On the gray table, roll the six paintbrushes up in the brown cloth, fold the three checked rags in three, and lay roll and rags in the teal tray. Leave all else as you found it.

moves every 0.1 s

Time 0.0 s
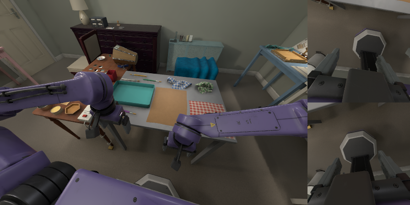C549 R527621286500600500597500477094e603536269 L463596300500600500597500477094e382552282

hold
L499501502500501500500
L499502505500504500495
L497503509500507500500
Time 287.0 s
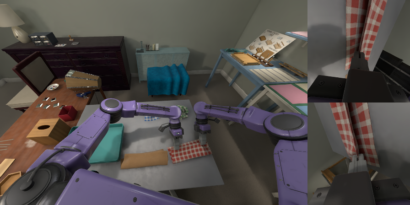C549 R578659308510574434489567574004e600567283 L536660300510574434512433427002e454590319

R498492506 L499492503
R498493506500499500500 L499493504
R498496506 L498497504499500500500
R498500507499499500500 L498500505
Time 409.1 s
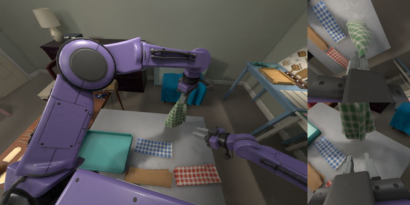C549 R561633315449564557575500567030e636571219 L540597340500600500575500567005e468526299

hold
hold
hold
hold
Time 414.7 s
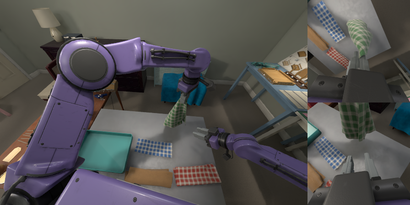C549 R561633315449564557575500567030e636571219 L540597340500600500575500567005e468526299

hold
hold
hold
hold
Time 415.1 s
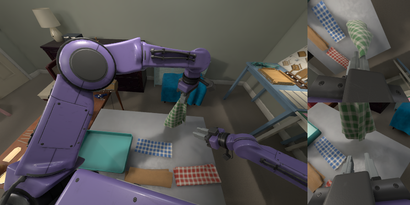C549 R561633315449564557575500567030e636571219 L540598340500600500575500567005e468526299

hold
hold
hold
hold
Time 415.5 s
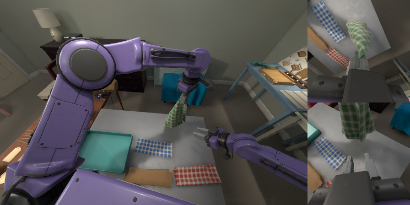C549 R561633315449564557575500567030e636571219 L540598340500600500575500566005e468526299

hold
hold
hold
hold
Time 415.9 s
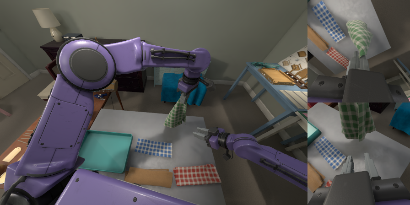C549 R561633315449564557575500567030e636571219 L540597340500600500575500567005e468526299

hold
hold
hold
hold
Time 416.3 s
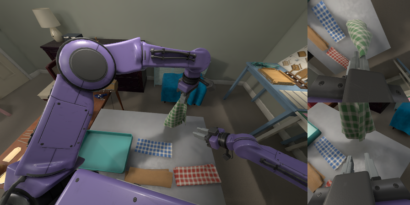C549 R561633315449564557575500567030e636571219 L540597340500600500575500567005e468526299

hold
hold
hold
hold
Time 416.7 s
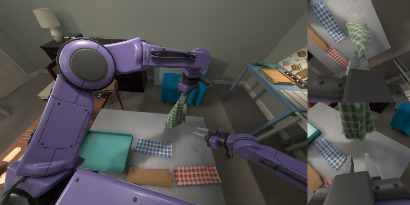C549 R561633315449564557575500567030e636571219 L540597340500600500575500567005e468526299

hold
hold
hold
hold
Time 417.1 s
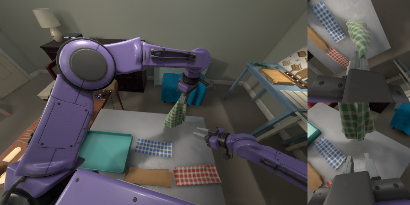C549 R561633315449564557575500567030e636571219 L540597340500600500575500567005e468526299

hold
hold
hold
hold
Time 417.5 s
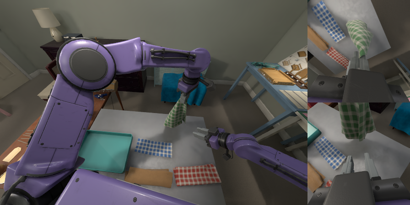C549 R561633315449564557575500567030e636571219 L540597340500600500575500567005e468526299

hold
hold
hold
hold
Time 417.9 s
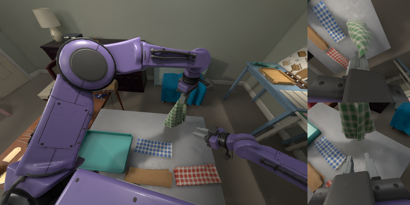C549 R561634315449564557575500567030e636571219 L540597340500600500575500567005e468526299

hold
hold
hold
hold
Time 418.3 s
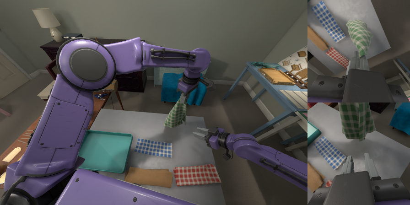C549 R561633315449564557575500567030e636571219 L540597340500600500575500567005e468526299

hold
hold
hold
hold
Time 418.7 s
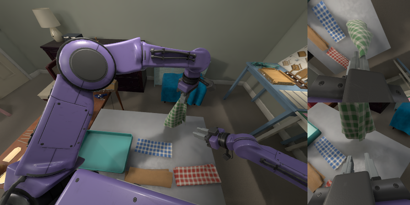C549 R561633315449564557575500567030e636571219 L540597340500600500575500567005e468526299

hold
hold
hold
hold
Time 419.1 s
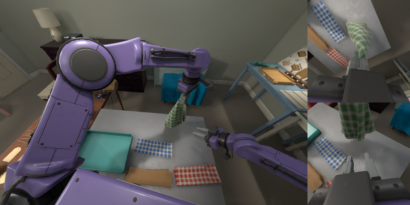C549 R561633315449564557575500567030e636571219 L540597340500600500575500566005e468526299

hold
hold
hold
hold
hold
